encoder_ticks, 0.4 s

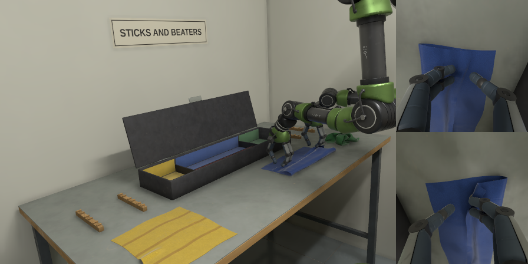R joints -15 -17 109 -12 -54 -161, 413 -152 841, 0 0 -100, -100 1 0, 26, tips 0 -22 146, 12 21 147, -12 21 146. L joints -18 -15 106 -15 -54 -157, 420 132 833, 0 0 -100, 100 0 0, 27, tips 0 23 145, 12 -21 146, -12 -21 146. Torso joints 716. Base. Camera -282 1231 1295, 72 -66 -24, -69 -72 -8
1878,1854,3293,1909,1433,218,26,0,-22,146,12,21,147,-12,21,146,1839,1878,3258,1883,1436,259,27,0,23,145,12,-21,146,-12,-21,146,716,0,0,2048

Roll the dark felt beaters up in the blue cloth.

1881,1867,3280,1911,1435,215,26,0,-22,146,12,21,147,-12,21,146,1841,1887,3250,1884,1436,257,26,0,22,145,12,-21,147,-12,-22,146,716,0,0,2048
